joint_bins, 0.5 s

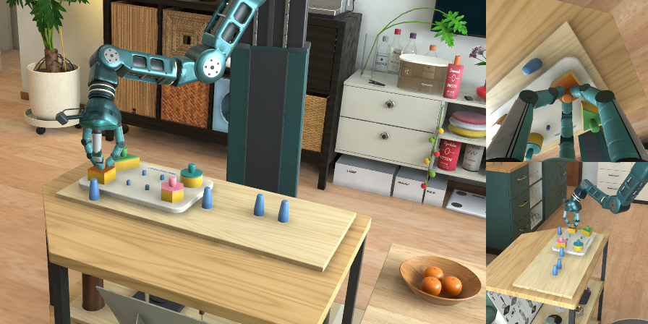R joints 50 26 78 34 -81 121, 433 -357 75, 0 0 -100, -99 -16 0, 11, tips 0 -13 152, 13 7 152, -12 7 151. Torso joints 702. Base. Camera 1721 159 647, -92 -12 -38, -16 98 7

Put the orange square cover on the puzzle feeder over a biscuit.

128 128 128 128 128 128 44 127 104 137 154 144 143 102 142 141 128 128 128 128
